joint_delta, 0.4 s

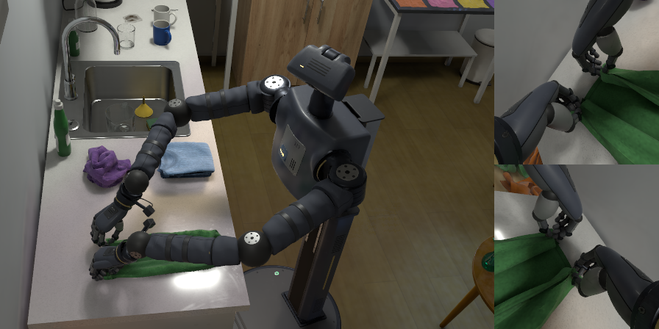R joints 74 21 -88 71 50 -53 48, 679 -55 15, 0 1 -100, 97 25 1, 0, tips 17 46 118, 21 60 123, 4 62 123, -12 65 122, -28 67 109. L joints 78 17 -94 52 91 -40 -9, 708 56 16, 0 -1 -100, -74 67 -1, 1, tips 17 -45 118, 21 -59 122, 4 -63 123, -13 -64 122, -27 -66 109. Torso joints 755. Base. Camera 917 1126 1434, -37 -65 -66, -91 41 11

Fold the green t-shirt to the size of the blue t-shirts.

R497499498498501499500499t502519492i500484495m501492499r500493500l501492500 L498502498502498499502499t502482492i499516495m500509499r500506500l500507500 B500500500
